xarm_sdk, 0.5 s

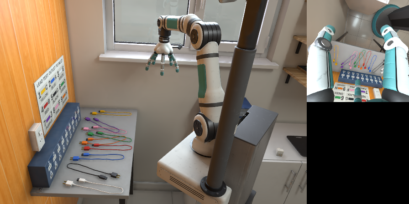R 527 -287 444, 0 0 -100, 0 100 0, 158, tips 0 -90 147, 85 -28 147, 53 73 147, -53 73 147, -85 -28 147. Base. Camera -243 806 944, 53 -70 -48, -78 -62 5
arm.set_servo_cartesian([527.0, -287.5, 444.3, 180.0, -0.2, -180.0])
arm.set_gripper_position(850)
arm.move_thumb(0.0, -89.8, 146.7)
arm.move_index(85.5, -27.9, 146.7)
arm.move_middle(52.8, 72.8, 146.7)
arm.move_ring(-52.8, 72.8, 146.7)
arm.move_little(-85.5, -27.9, 146.7)
base.move(0.0, 0.0, 0.0)

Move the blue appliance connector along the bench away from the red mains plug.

arm.set_servo_cartesian([525.8, -287.8, 444.8, 180.0, -0.1, -180.0])
base.move(58.4, -11.3, 1.3)
